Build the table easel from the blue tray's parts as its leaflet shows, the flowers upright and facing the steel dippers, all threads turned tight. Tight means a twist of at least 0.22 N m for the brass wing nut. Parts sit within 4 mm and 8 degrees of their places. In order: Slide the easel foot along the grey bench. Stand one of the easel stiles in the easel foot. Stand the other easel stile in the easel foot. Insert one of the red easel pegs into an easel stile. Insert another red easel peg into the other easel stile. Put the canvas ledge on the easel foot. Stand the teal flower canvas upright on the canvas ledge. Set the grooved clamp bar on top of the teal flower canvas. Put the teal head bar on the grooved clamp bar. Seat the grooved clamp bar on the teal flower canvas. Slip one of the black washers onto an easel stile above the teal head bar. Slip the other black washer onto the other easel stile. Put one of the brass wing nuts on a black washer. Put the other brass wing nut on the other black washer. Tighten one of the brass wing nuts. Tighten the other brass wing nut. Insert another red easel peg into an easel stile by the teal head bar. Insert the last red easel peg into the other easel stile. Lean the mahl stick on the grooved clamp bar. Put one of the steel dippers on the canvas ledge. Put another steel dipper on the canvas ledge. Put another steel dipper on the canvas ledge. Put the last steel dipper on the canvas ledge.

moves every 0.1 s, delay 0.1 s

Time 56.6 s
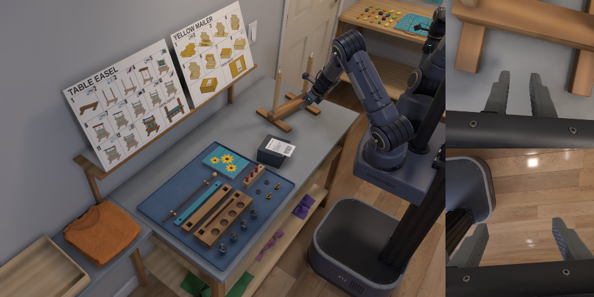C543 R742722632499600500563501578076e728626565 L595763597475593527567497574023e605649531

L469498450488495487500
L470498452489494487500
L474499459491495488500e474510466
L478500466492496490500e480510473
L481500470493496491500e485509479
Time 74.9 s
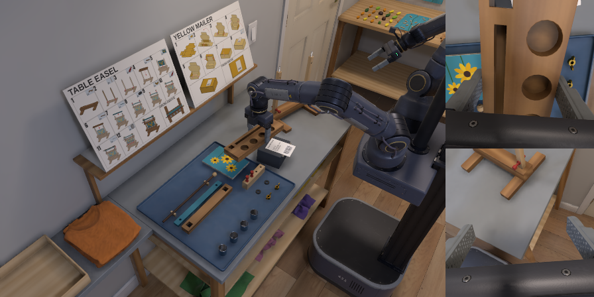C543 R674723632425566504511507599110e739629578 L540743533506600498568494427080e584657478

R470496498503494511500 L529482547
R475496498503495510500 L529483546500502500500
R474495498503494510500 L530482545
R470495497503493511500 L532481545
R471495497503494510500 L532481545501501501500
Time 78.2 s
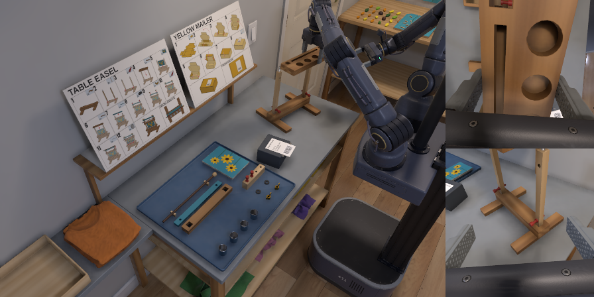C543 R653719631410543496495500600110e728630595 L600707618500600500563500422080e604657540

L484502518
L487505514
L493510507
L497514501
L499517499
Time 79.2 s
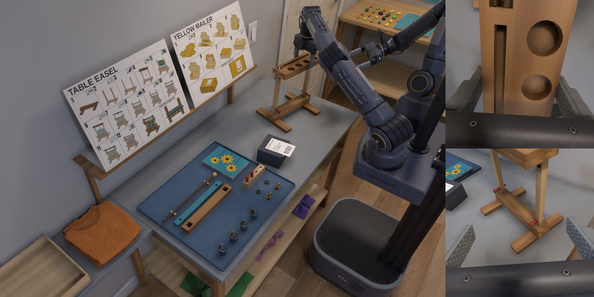C543 R653719631410543496495500600110e728630595 L595717625500600500562500422080e603666547

hold
hold
L501515499
L501532499
L500544498
L499545498
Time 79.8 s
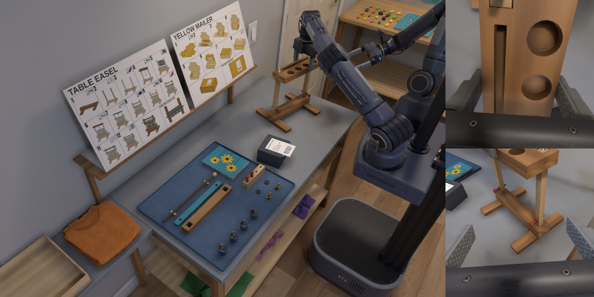C543 R653719631410543496495500600110e728630595 L595726625500600499562500421080e600668547

L500546498
L501545498
L501547498
L500544499e492522504
L500539499
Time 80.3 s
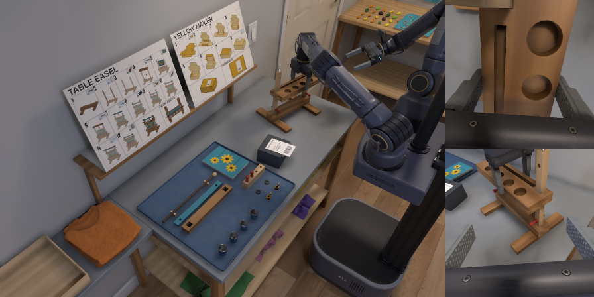C543 R653719631410543496495500600110e728630595 L595752625500600499562499421080e596677548

L501534498
L500523498
L501516499501500500514
L500507499
hold
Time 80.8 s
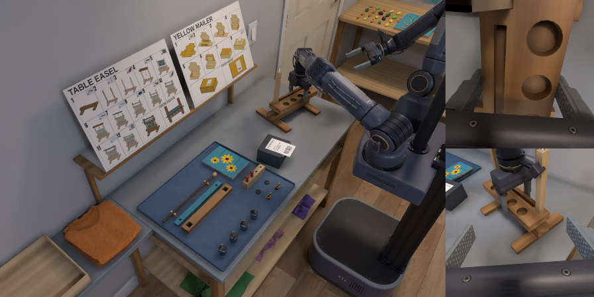C543 R653719631410543496495500600110e729630595 L595766625500600500562500422081e594683550

hold
hold
hold
L500486498
L500474498500500500460
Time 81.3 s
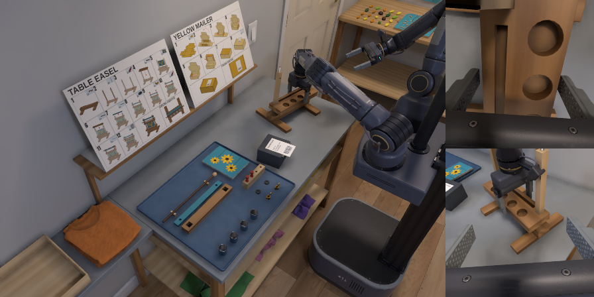C543 R653719631410543496495500600110e728630595 L595766625500600500562500422094e594682549

L503473497500499499460
L507480492500496497460
L513484481502492494500
L518485470503488492500
R500499498 L517485462503486490460
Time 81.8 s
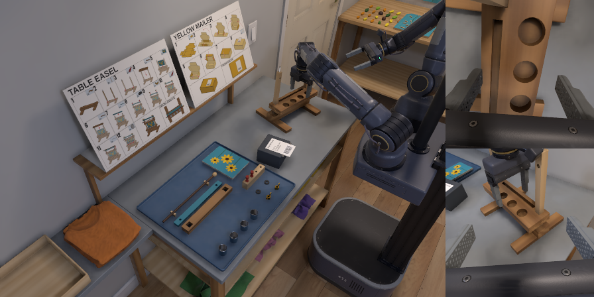C543 R653719631410543495495500600110e728630595 L598755619506600502568498427073e591673541

L513485459503486488500
L505484457503485487500e480485451
L497484459502485487500e482489451
L487484464502485487500e484493453
L479485469502486487500e486498457
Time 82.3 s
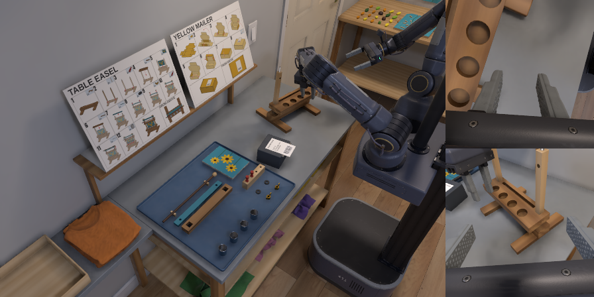C543 R653719631410543495495500600110e728630595 L601747599524596511583485446040e582664517

L470487475502485487500e486504462
L466489483502486487500
L462490491502486487500
L461493497502486488500
L461495504502486488500
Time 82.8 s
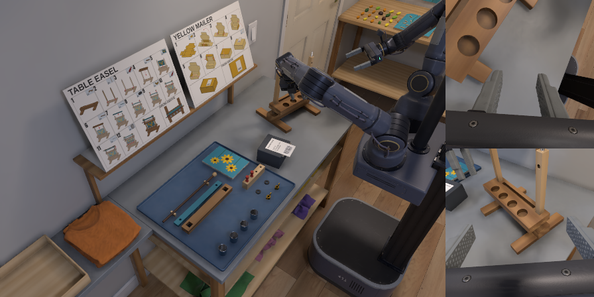C543 R653719631410543496495500600110e728630596 L584741590542588523589466469040e576669503

L462497509502487489500
L467499511501489491500
L473500512501492493500
L479501511501494495500
L482501510501495497500
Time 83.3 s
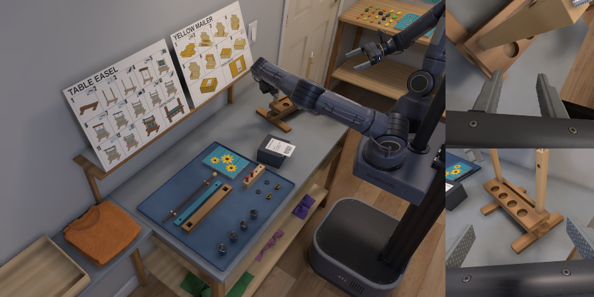C543 R653719631410543496495500600110e728630595 L566740596551579534586451485040e572680508

L490500506
L497499502
hold
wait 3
L501499500
hold
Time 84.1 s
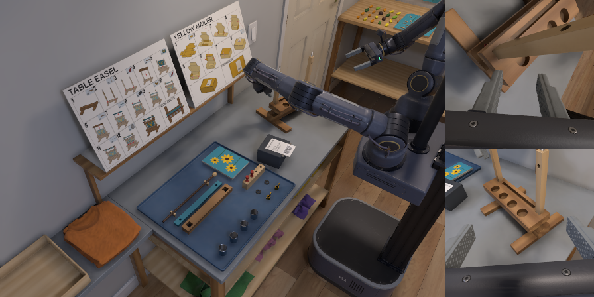C543 R653719631410543496495500600110e728630595 L562741598551578536586450487040e571682510

hold
hold
B500503500
B500512500
L500500499 B500524500
B500537501
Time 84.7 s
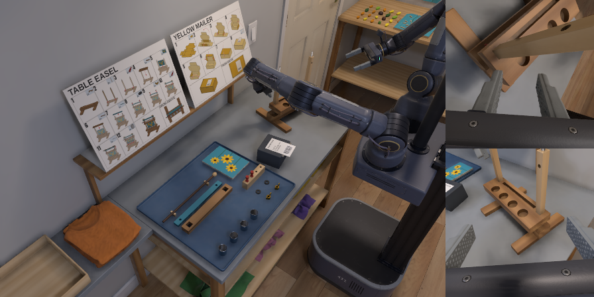C543 R651720629410542495495500600110e725630592 L561740596551578536586450488040e568682506

B500548501
B500556501
B501562501
B501564501
B501565501
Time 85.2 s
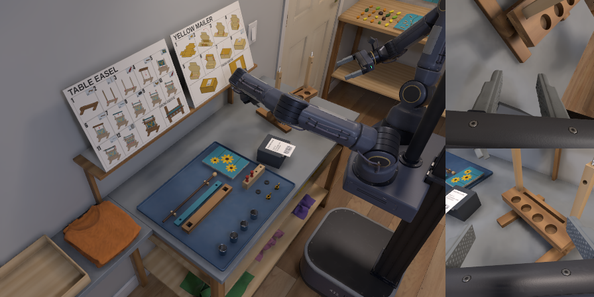C543 R633719607410543495495500600110e706630569 L543741574551578536586450488040e550682483

B500561501
B500557501
B500548500
B500537500
B500525500
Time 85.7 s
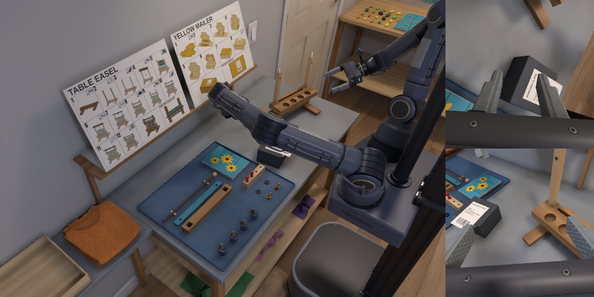C543 R614719584410543495494499600110e689630548 L524741550551578536586450488040e533682462

hold
hold
hold
L501499499
hold
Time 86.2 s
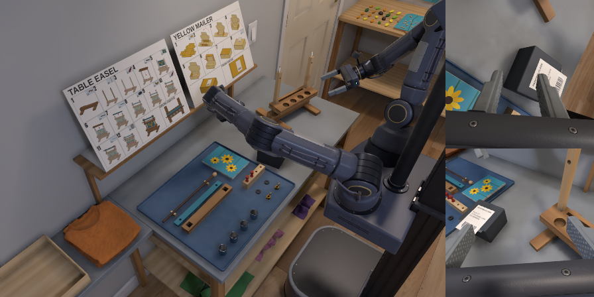C543 R612720581410543495494500600110e688630546 L522741548551578536586450488040e531682460

hold
hold
hold
R490489490499503498460 L495504492501495496500
R479478480498505495460 L489509484502491493500
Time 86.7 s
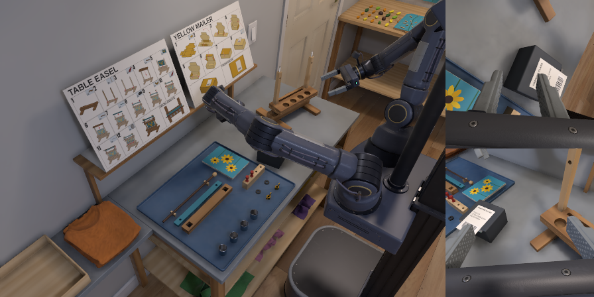C543 R610718580410544496496500600110e689629544 L521741547551577538585449490040e531682458

R470470472497506492460 L485512478502489491500
R467469472496505490500 L486511480502489491500
R466471477496505490500 L489510485501491492500
R468475482496504491460 L492507490501494494500
R469479485496504492460 L491507490501493494500
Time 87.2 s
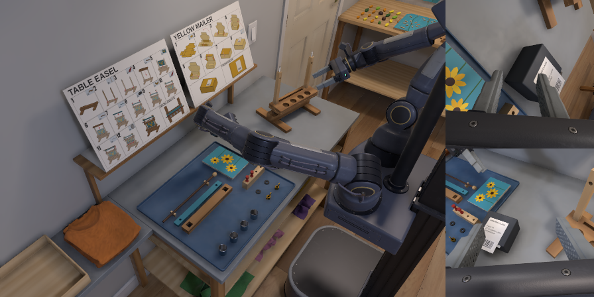C543 R593704568419558500505507600070e699630534 L514747538555568549577437502040e528688449

R471485488496505492460 L486510485501490492500
R470490490497505493460 L483514481502487490500
R469495492498506493460 L480516481502486490500
R468499494498507493460 L480516483502486490500
R467505496499508494464 L481514487501488491500
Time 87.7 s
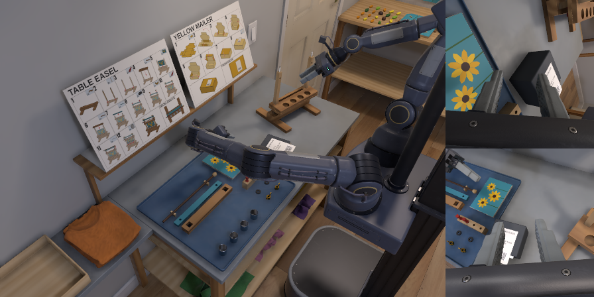C543 R576700563428569504515510598021e689629543 L505754530553558562564425516040e526696440

R465510496500508495500 L482514488501489492500
R463516496501509495500 L482515489502489492500
R459524495501511495500e441502508 L477518487502487490500
R458532494501512496500e435502497 L474520487502486489500
R459538492502512497500e432505489 L474522487503486488500
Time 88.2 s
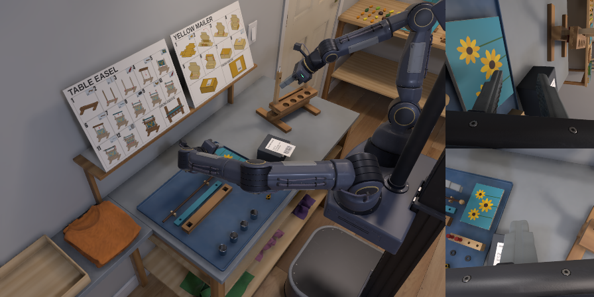C543 R555710561436575516533507594000e663631551 L493763524547547575545414526040e525708437

R463541493502512498500 L477520490503487489500
R466544491502511499500 L483515494503489491500
R469544490502510500500 L490510497502491494500
R470546489502509500500 L494507499501493495500
R472547488502508500500 L497505500501495496500
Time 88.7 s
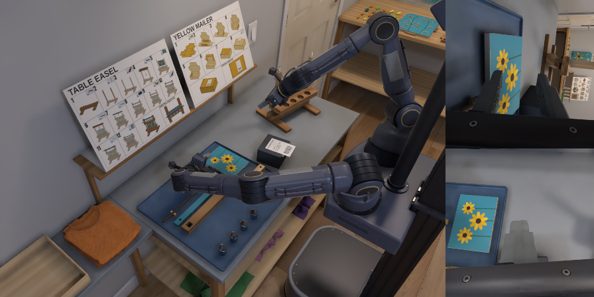C543 R536733556443576530549503587000e630638538 L484771521538537584526408529040e525719436

R473548487502508500500
R475549486502507500500e452536469
R477548486501506500500
R479549486501506501500
R481548484501505501500
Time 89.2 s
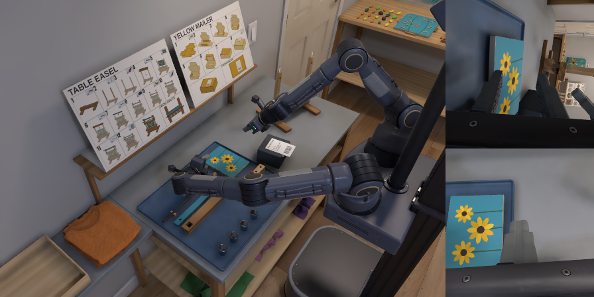C543 R522758548447575539559500581000e606656523 L484772521537536586524407529040e526720436

R484545484500504501500
R489535489500503501500
R494523494
R499511497
R501502500
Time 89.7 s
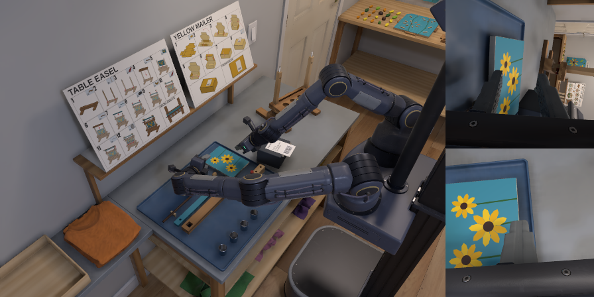C543 R516775542448574542563500578000e597671515 L484772521537536585524407529040e526720436

hold
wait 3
R502499502
L502498501
hold
hold
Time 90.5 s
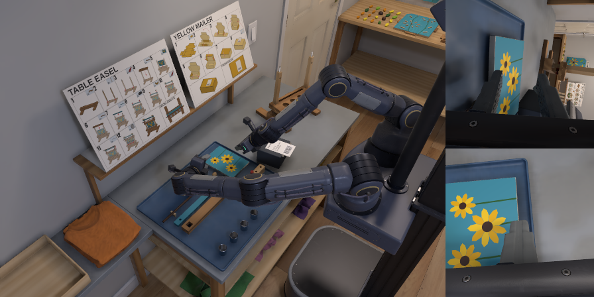C543 R516775543448574542562500578000e597670515 L484772521537536585524407529040e526720436

L502499500
hold
R502506500
R502514499
R502516499
R501511499
R501508500500500500500
